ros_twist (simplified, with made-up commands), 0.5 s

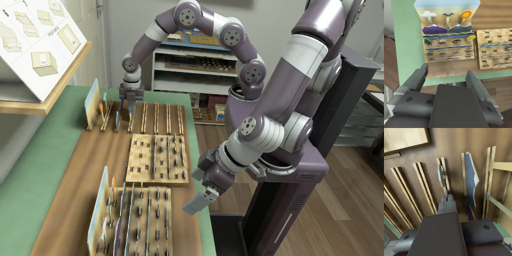R 509 -228 56, 0 0 -100, 100 2 0, 2. L 302 317 205, 44 -11 -89, -24 -97 0, 94. Base. Camera 399 721 675, -13 -80 -58, -99 7 13

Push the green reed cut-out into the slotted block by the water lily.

right_twist: {linear: {x: -0.013, y: 0.025, z: 0.098}, angular: {x: 0.00, y: 0.00, z: 0.00}}
right_gripper: {position: 0.000}
left_twist: {linear: {x: 0.000, y: 0.000, z: 0.000}, angular: {x: 0.00, y: 0.00, z: 0.00}}
left_gripper: {position: 0.094}
cmd_vel: {linear: {x: 0.000, y: 0.000}, angular: {z: 0.000}}
